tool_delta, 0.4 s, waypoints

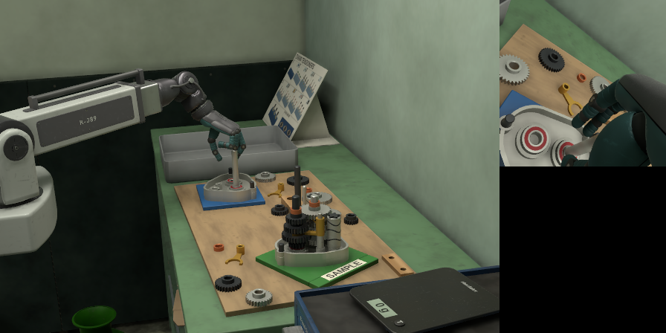R -86 567 1843, -1 100 -2, 100 1 -1, 30, tips 15 25 122, 24 70 123, 6 70 123, -9 31 78, -18 32 70. Base. Camera 695, -1 31 95, 100 4 0

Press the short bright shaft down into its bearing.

R501502502500500500501t500500500i500500500m500500500r500500500l501500500 B500500500
